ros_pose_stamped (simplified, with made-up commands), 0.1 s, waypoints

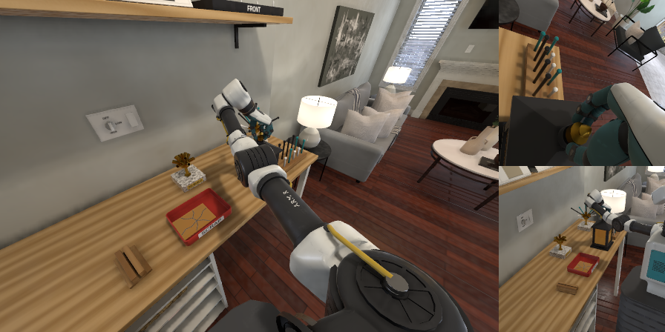R 566 -500 261, 0 0 -100, -39 -92 0, 25, tips 16 26 124, 25 66 125, 6 67 125, -10 43 56, -22 42 51. Base. Head -37 38. Camera 66 -57 625, 62 -47 -62, -61 -80 0
pose: {position: {x: 0.5661, y: -0.5001, z: 0.2608}, orientation: {x: -0.980, y: 0.199, z: 0.001, w: 0.001}}
gripper: {position: 0.0252}
thumb: {thumb_x: 0.0159, thumb_y: 0.0264, thumb_z: 0.1243}
index: {index_x: 0.0248, index_y: 0.0663, index_z: 0.1255}
middle: {middle_x: 0.0064, middle_y: 0.0669, middle_z: 0.1253}
ring: {ring_x: -0.0100, ring_y: 0.0431, ring_z: 0.0558}
little: {little_x: -0.0220, little_y: 0.0418, little_z: 0.0510}
base: {forward: 0.0000, left: 0.0000, turn_left: 0.000}
head: {pan: -0.650, tilt: 0.664}

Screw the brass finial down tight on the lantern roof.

pose: {position: {x: 0.5659, y: -0.5001, z: 0.2606}, orientation: {x: -1.000, y: 0.018, z: 0.002, w: 0.002}}
gripper: {position: 0.0311}
thumb: {thumb_x: 0.0149, thumb_y: 0.0233, thumb_z: 0.1241}
index: {index_x: 0.0244, index_y: 0.0684, index_z: 0.1255}
middle: {middle_x: 0.0070, middle_y: 0.0701, middle_z: 0.1251}
ring: {ring_x: -0.0101, ring_y: 0.0434, ring_z: 0.0557}
little: {little_x: -0.0216, little_y: 0.0419, little_z: 0.0509}
base: {forward: 0.0002, left: 0.0000, turn_left: 0.000}
head: {pan: -0.646, tilt: 0.664}
